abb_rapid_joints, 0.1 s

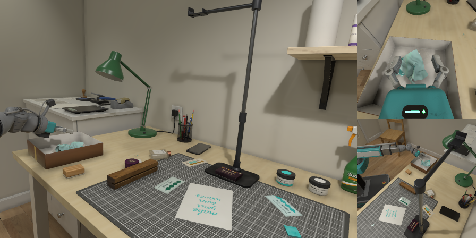R joints 3 70 70 -56 -40 -118, 812 -142 105, 74 -57 -36, -61 -79 1, 62. Torso joints 417. Camera -85 -504 358, 97 -11 -20, -10 -99 6
MoveAbsJ [2.8,69.7,69.7,-55.7,-40.3,-117.9], vmax, fine, tool0;
g_MoveTo 61.8;
Set_torso [416.6];

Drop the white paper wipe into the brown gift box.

MoveAbsJ [2.3,52.8,52.8,-58.5,-39.9,-115.5], vmax, fine, tool0;
g_MoveTo 66.7;
